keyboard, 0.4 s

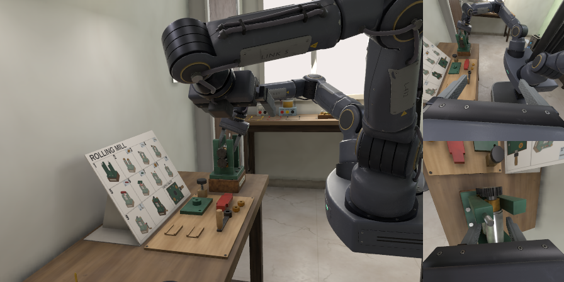R 50 289 1344, -34 93 9, -90 -36 26, 52. L 57 70 657, 39 47 79, 90 -2 -43, 110. Base. Camera 459, -1 19 98, 100 5 0

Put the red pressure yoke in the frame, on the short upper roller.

R> d16 r60 s23 k3 q1 l2
